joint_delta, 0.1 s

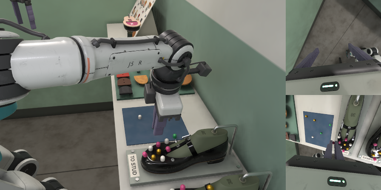R joints 45 115 -56 101 120 -73 28, 304 -543 94, 15 21 -97, -64 -73 -26, 10. L joints -43 123 35 78 116 -83 8, 484 471 139, 0 0 -100, 0 -100 0, 128. Torso joints 282. Camera -99 -832 522, 64 54 -55, 64 -76 0

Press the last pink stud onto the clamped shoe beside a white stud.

R528509444405552473380490
